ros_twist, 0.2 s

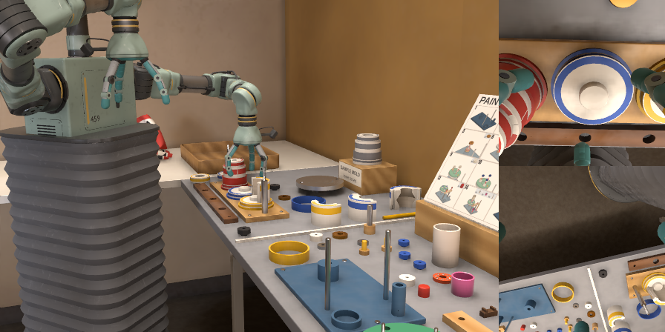R 342 -171 370, 0 0 -100, 0 100 0, 142, tips 0 -82 147, 71 41 147, -71 41 147. L 370 350 94, 0 0 -100, 97 -24 0, 99, tips 0 57 146, 49 -28 146, -51 -29 146. Base. Camera 1159 -1138 473, -46 86 -21, 89 46 -2

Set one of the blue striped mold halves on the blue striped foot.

right_twist: {linear: {x: -0.002, y: 0.001, z: 0.001}, angular: {x: 0.00, y: 0.00, z: 0.00}}
right_gripper: {position: 0.142}
right_thumb: {thumb_x: 0.000, thumb_y: 0.000, thumb_z: 0.000}
right_index: {index_x: 0.000, index_y: 0.000, index_z: 0.000}
right_middle: {middle_x: 0.000, middle_y: 0.000, middle_z: 0.000}
left_twist: {linear: {x: 0.022, y: 0.139, z: 0.073}, angular: {x: 0.00, y: 0.01, z: 0.72}}
left_gripper: {position: 0.081}
left_thumb: {thumb_x: 0.000, thumb_y: -0.016, thumb_z: 0.000}
left_index: {index_x: -0.035, index_y: 0.019, index_z: 0.000}
left_middle: {middle_x: 0.035, middle_y: 0.019, middle_z: 0.000}
cmd_vel: {linear: {x: 0.000, y: 0.000}, angular: {z: 0.00}}
